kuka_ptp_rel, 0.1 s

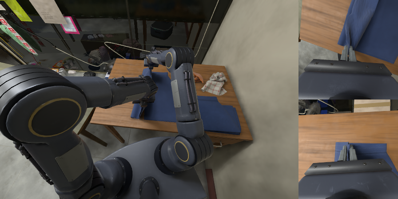R joints -4 60 -12 62 -29 27 35, 739 -248 872, 54 -10 -83, -29 -96 -7, 8. L joints -61 41 -12 105 -28 48 60, 367 -75 953, 28 9 -96, -16 -98 -14, 3. Torso joints 505. Base. Head -17 57. Camera 39 -22 1505, 51 -16 -84, -30 -96 0

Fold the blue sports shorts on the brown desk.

R: PTP_REL {A1 -0.05, A2 0.06, A3 -0.02, A4 -0.08, A5 -0.01, A6 0.05, A7 0.03}
R: GRIP(5.4)
L: PTP_REL {A1 0.06, A2 -0.04, A3 -0.01, A4 0.05, A5 -0.01, A6 -0.05, A7 -0.05}
L: GRIP(1.6)
SET_base({forward -7.7, left -19.5, turn_left 0.25})
